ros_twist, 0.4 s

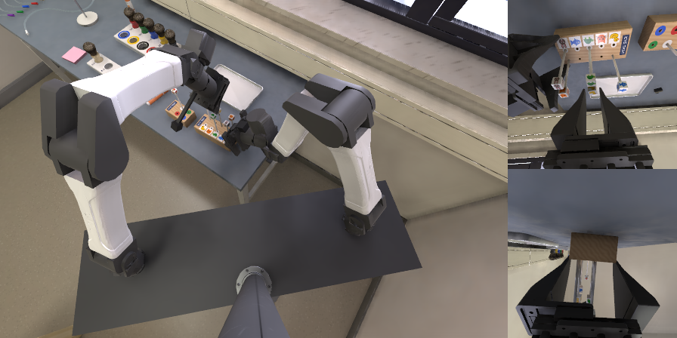R 424 -4 45, 60 65 -45, -74 68 0, 69. L 470 44 157, 33 -29 -90, 67 74 1, 23. Camera 11 -10 741, 38 -6 -92, -17 -99 0

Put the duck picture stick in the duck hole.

right_twist: {linear: {x: 0.000, y: 0.000, z: 0.000}, angular: {x: 0.00, y: 0.00, z: 0.00}}
right_gripper: {position: 0.059}
left_twist: {linear: {x: 0.034, y: -0.032, z: 0.012}, angular: {x: 0.01, y: 0.03, z: -0.01}}
left_gripper: {position: 0.023}
